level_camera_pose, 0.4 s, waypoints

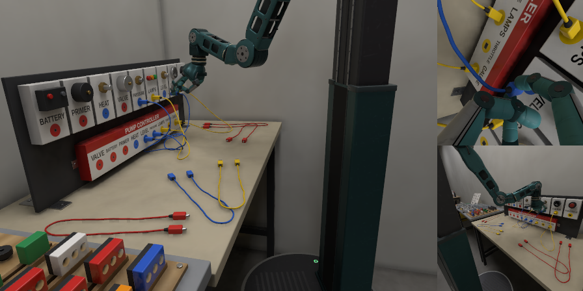R -181 170 1291, -68 71 20, -68 -71 21, 23, tips 0 27 114, 14 8 151, -14 8 151. Base. Camera 372, -1 30 95, 100 5 0
R455542573432571520432429521023t500500500i500500500m500500500 B500500500

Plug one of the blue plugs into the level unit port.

R454543573432571521432429521008t500500499i482489488m519489488
